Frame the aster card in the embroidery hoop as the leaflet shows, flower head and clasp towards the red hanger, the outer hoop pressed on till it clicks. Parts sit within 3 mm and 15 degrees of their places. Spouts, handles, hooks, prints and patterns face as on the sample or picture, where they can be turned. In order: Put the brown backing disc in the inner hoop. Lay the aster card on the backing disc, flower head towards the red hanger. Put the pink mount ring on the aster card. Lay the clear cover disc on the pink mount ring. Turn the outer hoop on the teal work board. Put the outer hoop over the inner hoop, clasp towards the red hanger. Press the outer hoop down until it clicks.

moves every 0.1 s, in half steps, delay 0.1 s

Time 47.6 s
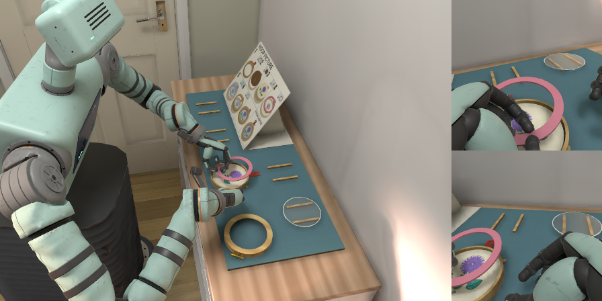C543 R503705433486569571599510510009t513524605i513555605m505537563e449691337 L496708456514577437402501478001t515472591i516455593m505463555e433701540

L484498499t500495498i500504497m500499499
L496498500500502500500t500497499i500503498m500499500
Lm500500501
Lm500500502
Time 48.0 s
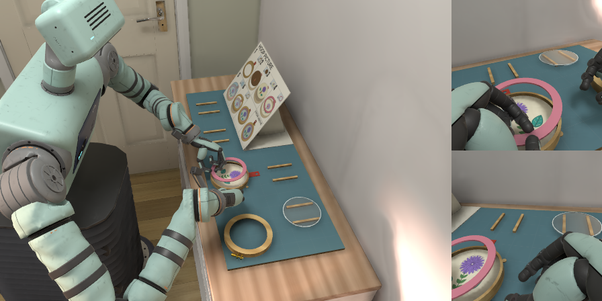C543 R504705433486569571599510510009t513524605i513555605m505537563e449691337 L494709456513577437402500480001t514472591i516455592m505463554e432701541

hold
L498498500500500504500
L500500500501500510500
L500506502503500516500
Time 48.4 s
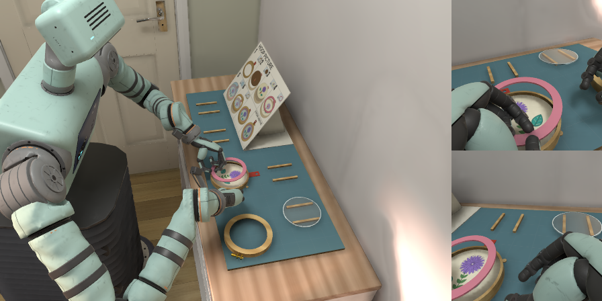C543 R503705433486569571599510510009t513524605i513555605m505537563e449691337 L494709456510577437402496480001t514472591i516455592m505463556e433700541

L500510502504500520500
L502510502504500522500
L502508502502500520500
L504506502501500512500
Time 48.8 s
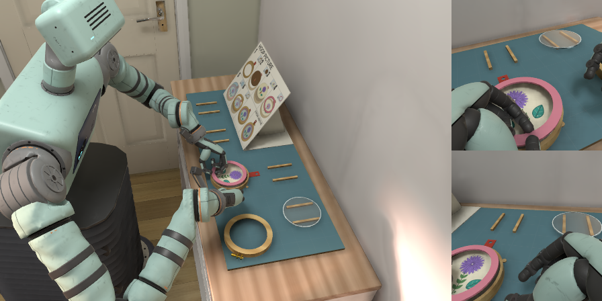C543 R504705433486569571599510510009t513524605i513555605m505537563e449691337 L494712456498579439404482479001t514472591i516455592m505463556e438699540

L504502502
L502500502
hold
hold
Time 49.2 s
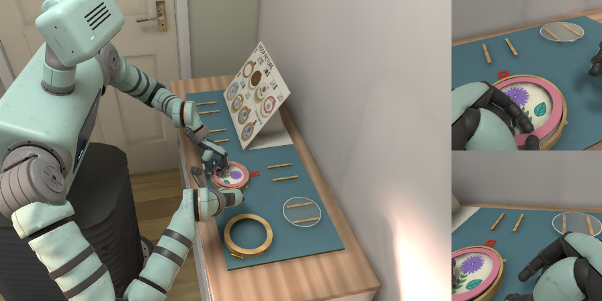C543 R504705433486569571599510510009t513524605i513555605m505537563e449691337 L495713456496579439404480480001t514472591i516455592m505463556e439699540

hold
Lt500498499i500502499
Lt500501500i500501500
Li500499500
Lt500502500i500498500
Lt500503500i500497500
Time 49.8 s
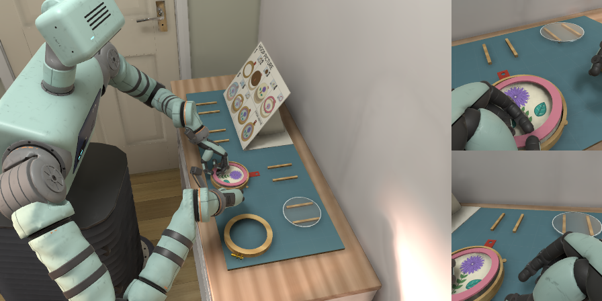C543 R504705433486569571599510510009t513524605i513555605m505537563e449691337 L495713456496579439404480480002t514473591i516454593m505463556e439699540

Lt500506501i499491500m500500502
Lt500507501i499489499m500501504
Lt500504500m500500504
Lt500500499i499496499m500500504
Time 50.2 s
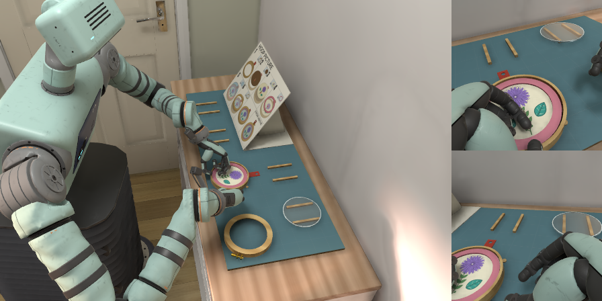C543 R504705433486569571599510510009t513524605i513555605m505537563e449691337 L495713456496579439404480480012t514479592i515445592m505463559e439699540

Lt500499499m500500503
hold
hold
L498494500500500498500
L498490500499500492500
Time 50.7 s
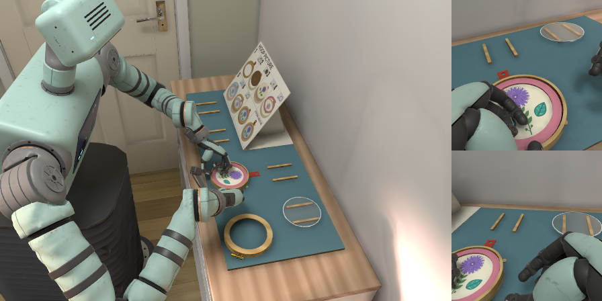C543 R504705433486569571599510510009t513524605i513555605m505537563e449691337 L495713456497579439404480480013t514479591i514443591m505463562e439699540

L498484500497500484500
L496478500498500476500
L494478499498500476500
L496484500498500482500
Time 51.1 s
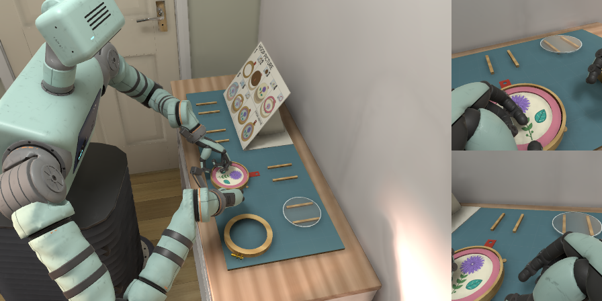C543 R504705433486569571599510510009t513524605i513555605m505537563e449691337 L495709456507578438402493480013t514479591i514443591m505463562e434700540

L498488500497500488500
hold
hold
hold
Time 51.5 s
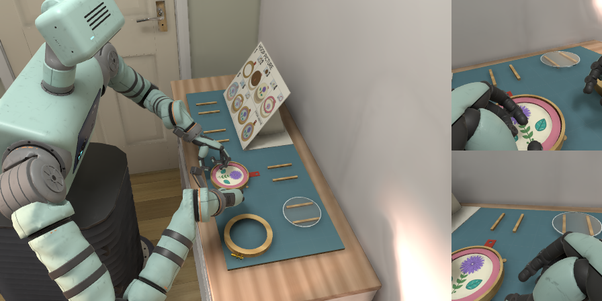C543 R504705433486569571599510510009t513524605i513555605m505537563e449691337 L495708456513577437402500480013t514479591i514442592m505463562e432700541

Lt500500501i500499502
Lt500505507i498493509
Lt500516513i498481513
Lt500525512i499475510
Lt501527506i501479504
Lt499518501
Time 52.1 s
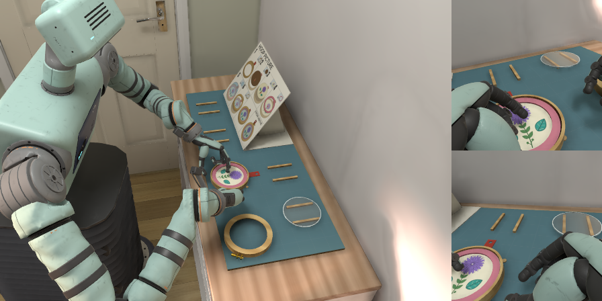C543 R504705433486569571599510510009t513524605i513555605m505537563e449691337 L495708456513577437402500480048t514502605i513417605m505463562e432700541

Li500494499
Lt498503499
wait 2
R508498495 L510498497t500490501i500505501e514494501
R521498488 L525498494498500500500t500485501i500511501
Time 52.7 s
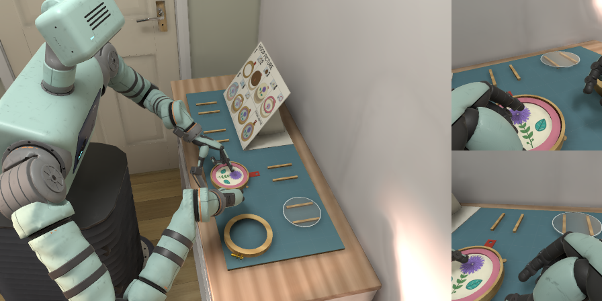C543 R504705432486569571599510510009t513524605i513555605m505537563e449690337 L495708456513577437402500480060t513510603i513411604m505463562e433700541

R544498478500504502500 L549498488496502502500t500485501i500511501
R563500469500506502500 L570496482496504504500t500488500i500512500
R573500464500506502500 L582496481496504504500t500487500i500513500
R578500460500508502500 L588494481496504504500t500487500i500513500
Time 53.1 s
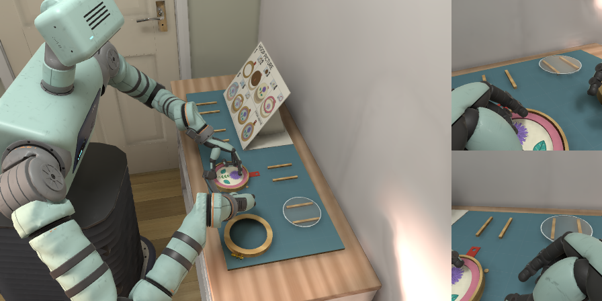C543 R515706427487569571599512507009t513524605i513555605m505537563e453686336 L508708453510575435402497482036t513493605i513426605m505463562e444698537

R580498459500508500500 L590494480494504503500t500488500i500512500
R580500459498508500500 L590494478494502503500t500491500i500512500
R580500461498508502500 L590494480494502503500t500501500i500503500e563472465
R580500461500508502500 L588494479494504503500t500494498i501509498m500500499
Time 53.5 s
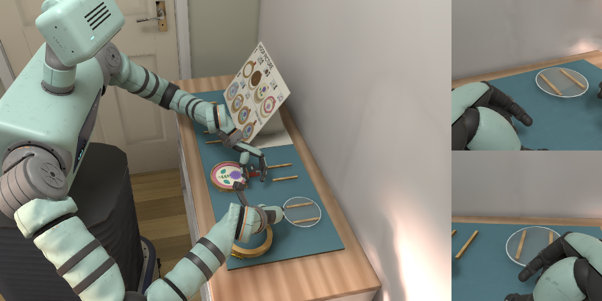C543 R533706418490569572599513502009t513524605i513555605m505537563e459681338 L528707448505572431401493485015t513480605i513441605m505463562e458692530

R575498462500506500500 L584496481494504501500t500499500i500502500m500500501
R565498465500506500500 L576496482496502502500t500496500i500503500m500500501
R546498476500506500500 L555494489496500502500t500499500
R527498486 L533494493t501487497i502512497m500500498
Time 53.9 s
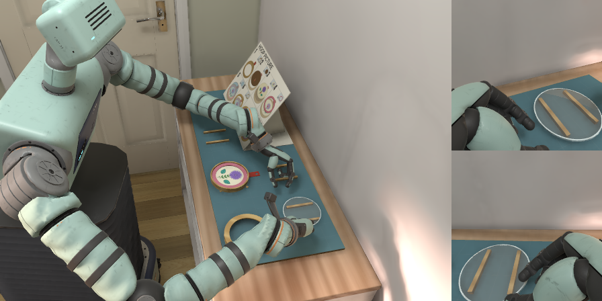C543 R549707410492568573599515498009t513524605i513555605m505537563e465678343 L545707444501570428401490488011t513478604i513444605m505464563e468687522

R511496493498502500500 L514496497t500499500i500501500m500500499
Lt500494499i500505499
R498496502 Lt499505502i498495502m500500501
hold
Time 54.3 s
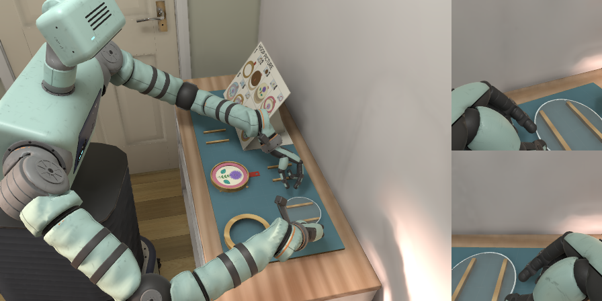C543 R552707408492569572599515496009t513524605i513555605m505537563e466677344 L548707443502569428401490488003t513472603i514449604m505464562e469686521

hold
Lt500502500
R498502500 L498502500i500499500
R500510502 L498512500
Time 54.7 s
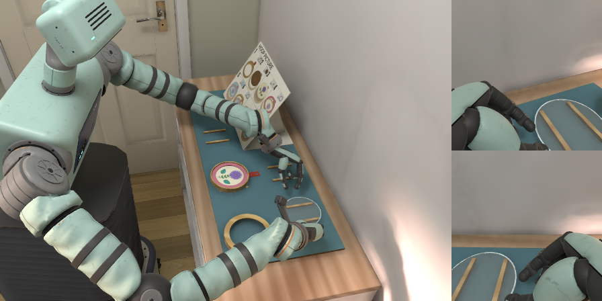C543 R552707408492569572599515496009t513524605i513555605m505537563e466678344 L548707443502569428401490488009t512476605i512445606m505464562e468687521

R502518504 L500520498
R500520504 L500522498
R498518502 L498518498500502500500
R498514504 L498514498
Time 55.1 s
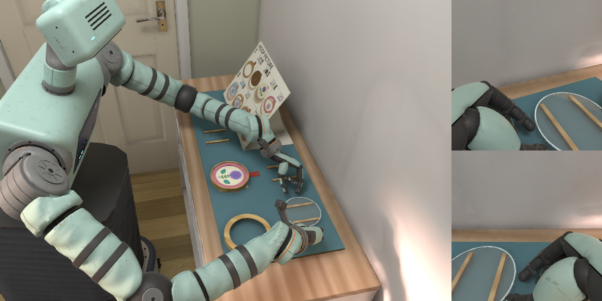C543 R553712409492569572599515496009t513524605i513555605m505537563e466680346 L549712442501569428401490488010t512477604i513445606m505463562e468688519

R498506506 L499508494500500500500
R495500508 L499502492
R495498510 L499496492
R497498510 L499496492
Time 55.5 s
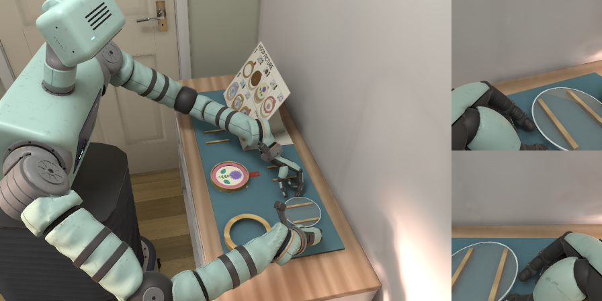C543 R552714411492569572599515496009t513524605i513555605m505537563e466680347 L549714441501569428401490488010t512477604i513445606m505463562e468689518

R498496506
Ri500499500
hold
hold
R496492504502500500500 L496492498498500500500
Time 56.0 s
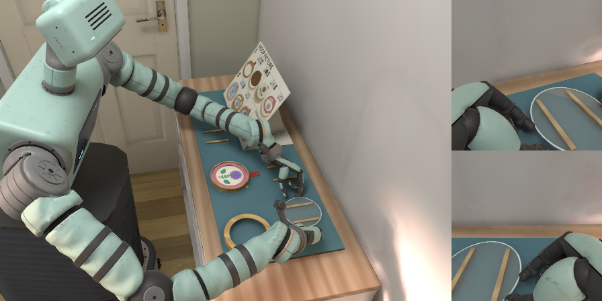C543 R552714411493569572599515496010t513524605i512556606m505537563e466680347 L549714441501569428401490488010t512477604i512445606m505463562e468689517

R496486504504500500500i501499500 L496486498496500500500i500500499
R491478507506500499500 L492478501494500499500
R485472511508500499500 L486472505490500499500
R470470520510498499500 L471470514490500497500i500499500
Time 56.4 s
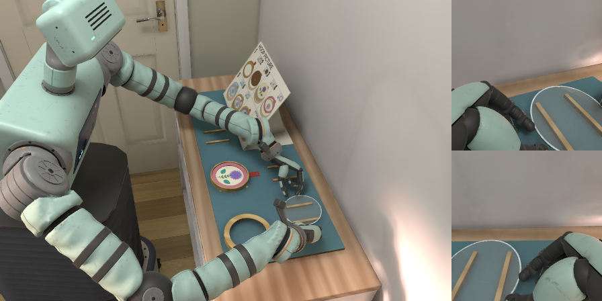C543 R552711412493567574599515496009t513524605i513556606m505537563e465680345 L548711441502567426401489488009t512476604i513446605m505463562e467689519

R453472530510496499500 L454472526492500497500
R438480541506494499500i500498499 L439480535494500499500i500499501
R428490548502494498500 L430488542
R424496550502492498500 L424494546
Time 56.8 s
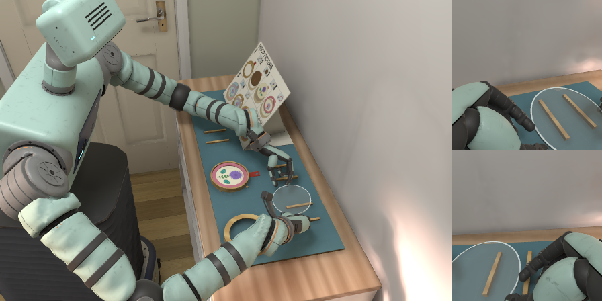C543 R541707418492563577599514499009t513524605i513554605m505537563e460683341 L538707448503563423401490487010t512476604i513445605m505463562e458692530

R421496552502492498500 L422498546
R421498552500492498500 L422500546
R421498552500490500500i500501501 L422498546i501500500
R421498552502490500500 L420498545
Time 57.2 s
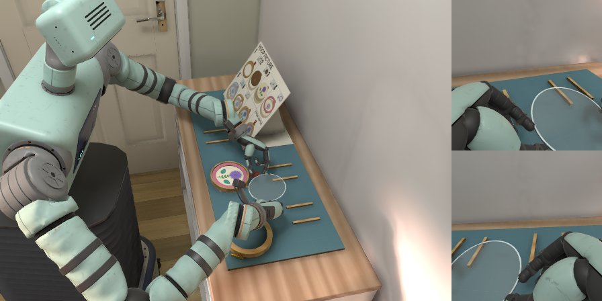C543 R525707429489563577599512504009t513524605i513554605m505537563e455688341 L522707458504563423401490487010t512476604i512444605m505463562e444693543

R421498552502492498500 L420498545
R424498550500492498500 L424498544
R432498544500492500500i501501500 L431498538
R449498534502494500500 L447498528
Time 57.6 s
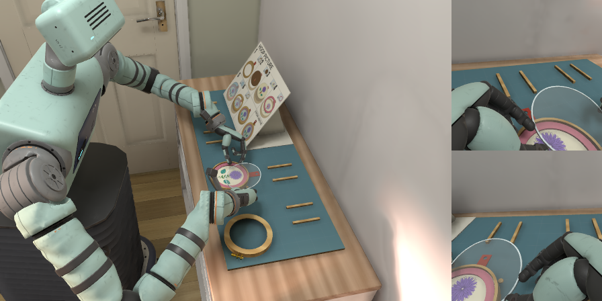C543 R509707439486563576599511509009t513524605i513555605m505537563e450694344 L505707469503563422401490487009t512476604i513445605m505463562e428689554

R466498523 L467498515i500500501e476480522
R481498512 L484498505e493486511
R492498505500498500500 Le502496502
hold
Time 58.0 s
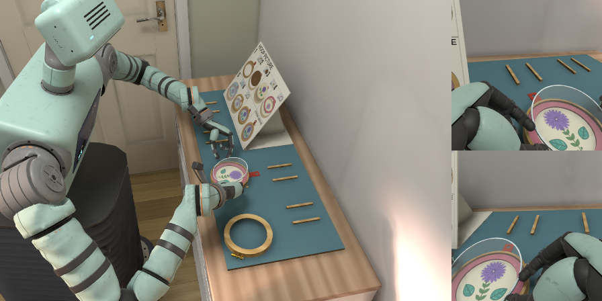C543 R503707443485563576599511511009t513524605i513555605m505537563e449696345 L499707473503563422401490488009t512476604i513445606m505463562e424687557

hold
R496500504 L498496496
R496504504500498502500 L498500496498502502500i500500499
R498506504500498504500 L498504498498502504500
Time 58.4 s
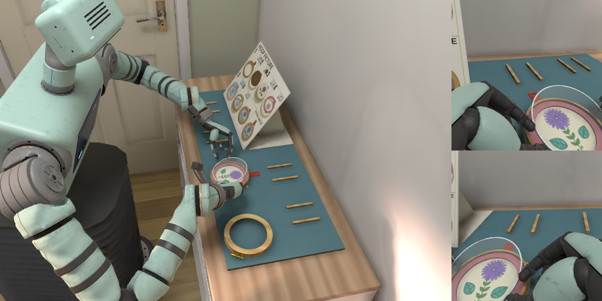C543 R503708443484563576599511511009t513524605i513555605m505537563e449696345 L499708473502563422401489488009t512476604i513445606m505463562e424686558

R498508504500500504500i500500501 L500508498500500504500
R498506502500500504500 L498506498500500504500
R496504502 L496502496
R494502501 L496500496i500499501
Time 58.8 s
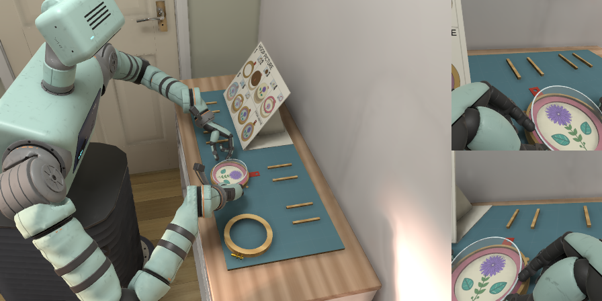C543 R503710443483563576598514511009t513524605i513555606m505537563e449696345 L499709473501562422402486488009t512476604i513446605m505463562e424686558

Ri500500499
L496498498i500498501
Li501499500
hold
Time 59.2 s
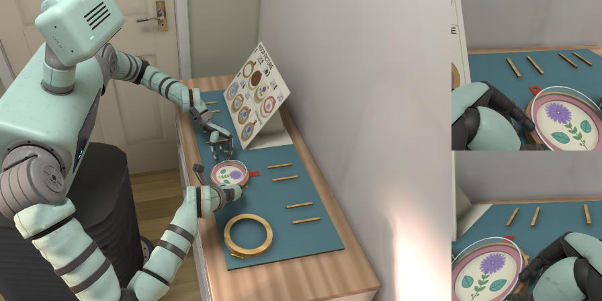C543 R503710443483563576598514511009t513524605i513555605m505537563e449696345 L499710473501562422402486488010t512476604i513445606m505463562e424686558

hold
R498496500
R498496498 L498496500
R496496496 L498496502
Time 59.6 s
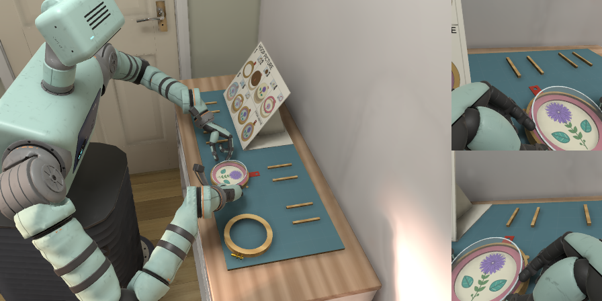C543 R503710443482563576598514511009t513524605i513555605m505537563e449696345 L499710473501562422402486488010t512476604i513444605m505463562e424686558

R499496494 L498494506i499500500
R499488490 L495488508500500498500
R499480486502500498500 L495480510500500496500
R499480488502500496500 L497480510
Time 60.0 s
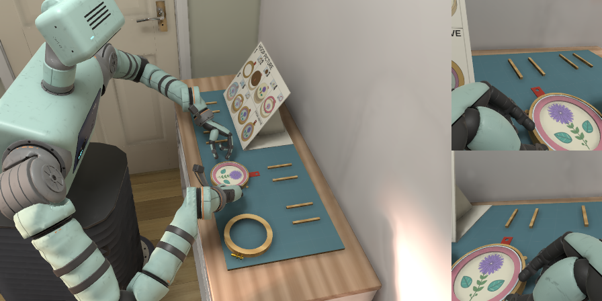C543 R503708441483563576598513511009t513524605i513555605m505537563e448695343 L499708475501562422401487488010t512476604i513444605m505463562e423684559

R499484492500500496500 L497484508500500498500
R498490496
L498494500
hold
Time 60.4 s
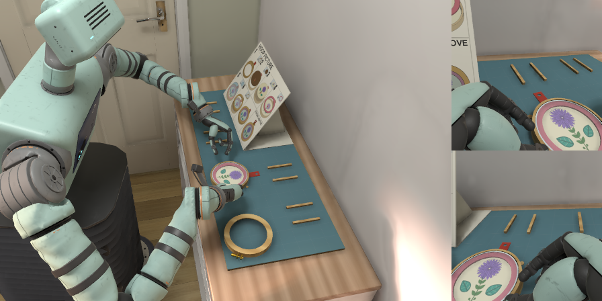C543 R503706440484563576599512511009t513524605i513555605m505537563e448695342 L499706476502562422401488488010t512476604i513444605m505463562e422683560

hold
R497498490500504500500 L503496492502504500500
R496498480498510500500 L511496483502510500500
R493496463496520500500 L523498468504520500500
R488496451494530499500 L532498453506528501500
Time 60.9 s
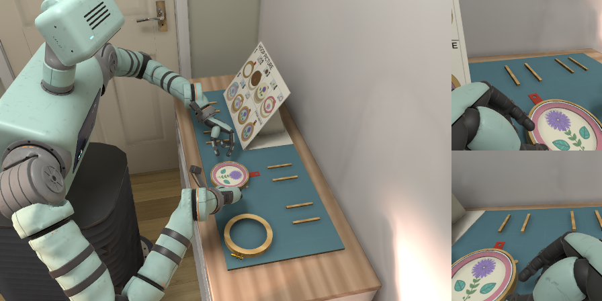C543 R502706435490564576599512503009t513524605i513555605m505537563e445696340 L501706472495564423401488496010t512476604i513444605m505463562e429682559

R487498445492534499500 L537496445506530499500
R487498445492534499500 L539496441508532499500
R487498445494536501500 L539496439508534501500
R488498447494536501500 L539494437506532501500
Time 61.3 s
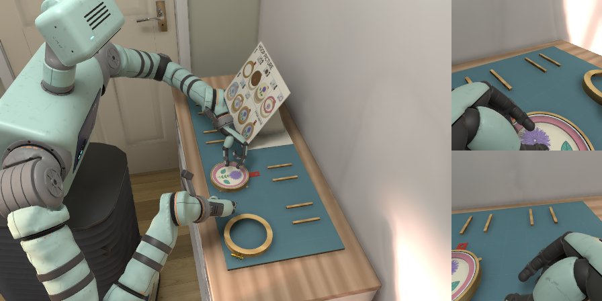C543 R500706423510568573596512476009t513524605i513555605m505537563e435700338 L510706460477568430403487520010t512476604i513444605m505463562e449680552

R488498449492536501500 L540496435506532499500
R488498451492536501500 L540496433508532497500
R490498453492536503500 L540496431508532497500
R492498455494536503500 L540496431506532497500
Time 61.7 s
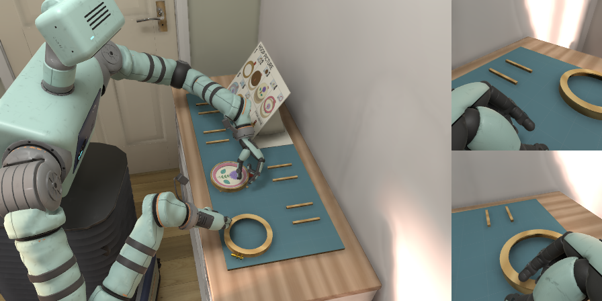C543 R499707412527572564586511451009t513524605i513555605m505537563e427704340 L518706445461571442411487543010t512476604i513444605m505463562e466678536

R492498455494536503500 L538496429506532497500
R492498457494536503500e483522531 L536496427506532495500
R495496461494536503500e489520535 L534496427506530495500
R497498466496534506500 L532496430506528495500
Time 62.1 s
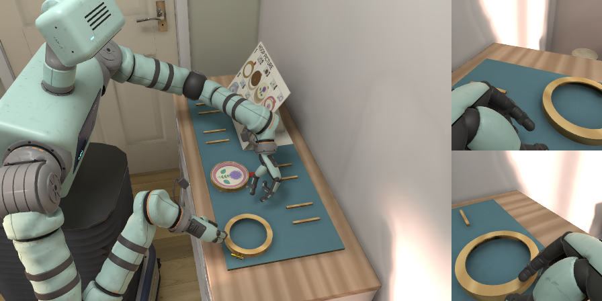C543 R498707402541575552570511429009t513524605i513555605m505537563e422709346 L527706429450575456424486564010t512476604i513444605m505463562e478675515

R496498476496524504500 L522496450504520496500
R497498486496514502500 L513496469502512496500
R498498496498508502500 L505496486
hold
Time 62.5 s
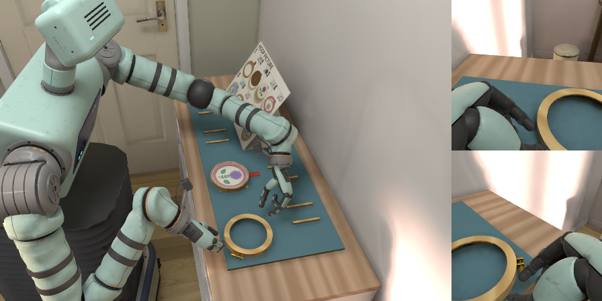C543 R498707397546577544559511420009t513524605i513555605m505537563e420711352 L530706421447577464432486572010t512476604i513444605m505463562e482672502

L498496502500500500500
hold
hold
hold
Le504492500
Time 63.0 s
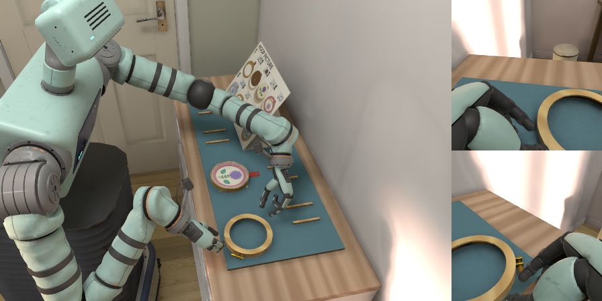C543 R498707397546577544559511420009t513524605i513555605m505537563e420712352 L530706421447577464432486572010t512476604i513444605m505463562e482671502

Le509480507
Le511474507
hold
hold
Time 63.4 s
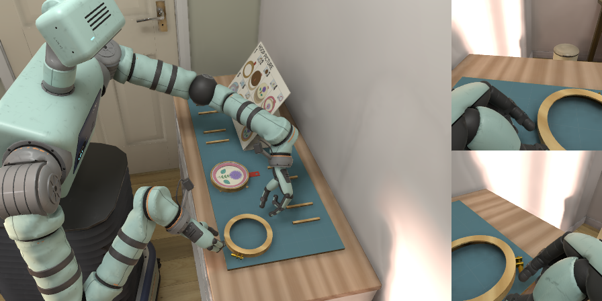C543 R498707397546577544559511420009t513524605i513555605m505537563e421712352 L530706421447577464432486572010t512476604i513444605m505463562e484667504

R498496500
hold
hold
R502506502 L496508500
R506514502 L496518500
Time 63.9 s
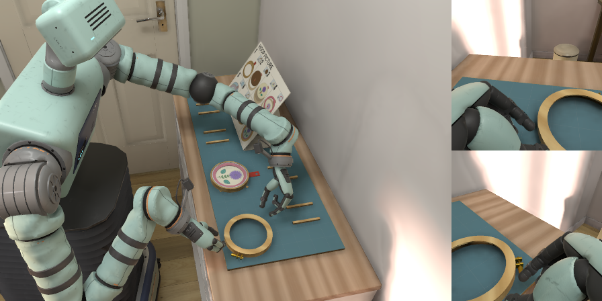C543 R498708398546577544559511420009t513524605i513555605m505537563e421712352 L530707421447577464432486572010t512476604i513444605m505463562e484668504

R504518502 L496520500
R502516502e502490480 L496518500
R500514500e502490480 L496516500
R500512502e501496488 L496512500
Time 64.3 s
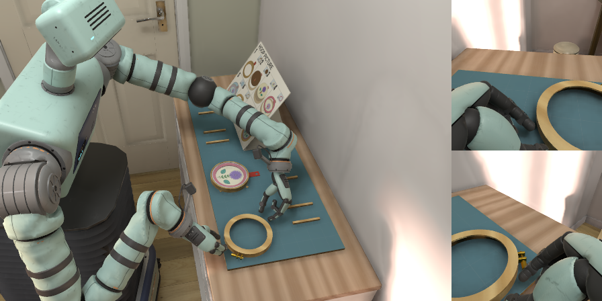C543 R499712398546577544559511420009t513524605i513555605m505537563e420710348 L530712421447576464432486572010t512476604i513444605m505463562e483670503

R504508504e504500498 L492506497
R507500507 L490500495
R505496506 L490496495
R503496506 L490496495
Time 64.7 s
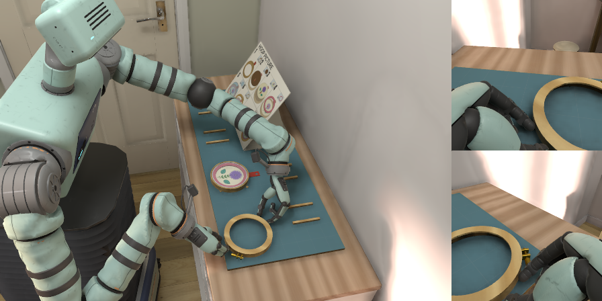C543 R501713399546577544559511420009t513524605i513555605m505537563e421710349 L529713420447577464431486572010t512476604i512444605m505463562e482671503

Li500501500
hold
Ri500500501 Li501503500
Li501504499
Li501505499
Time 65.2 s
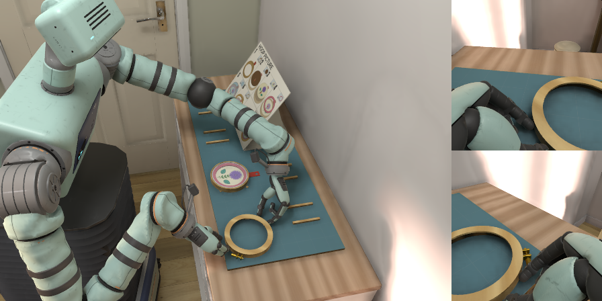C543 R501713399546578544559510420009t513524605i512555606m505537563e421710350 L529713420447577464431486571011t512476604i512442606m505463562e482671503

R502496504 L492496497
R502492504500496498500 L492492497500500500500
R504488500500492498500 L490488499500496500500i501504499
R506488497502488498500i501499500 L488488501498492500500i501504500
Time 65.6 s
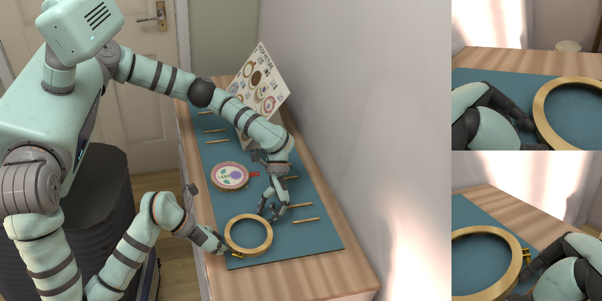C543 R501712398545578544561510421010t513524605i512556606m505537563e422710348 L529712421448577463430486570010t512476604i512445605m505463562e482670505

R507490493502480500500 L482490504498484500500e497498532
R509494491502472500500i501499499 L477494508500478500500
R513494489500470498500i501498499 L475496508498476500500
R513496487500468498500 L475496506498474502500
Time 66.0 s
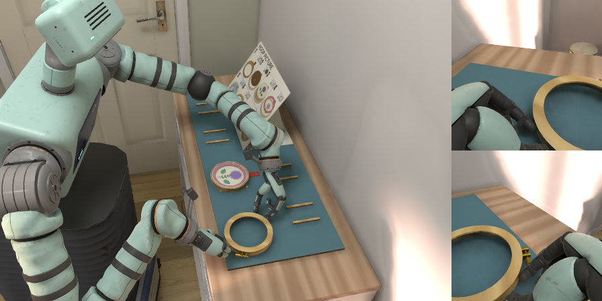C543 R503711396536577552573510433009t513524605i512555605m505537563e423703337 L526711423456577455419487558009t512477604i513446606m505463562e481670514

R515496487502468500500e513448437 L474498504498474502500
R515496489502468500500e515448445 L474498504498474500500i501502499
R515496491502468498500e514452455 L474496502498474500500
R517494491500468498500e515456461 L474496502498474500500
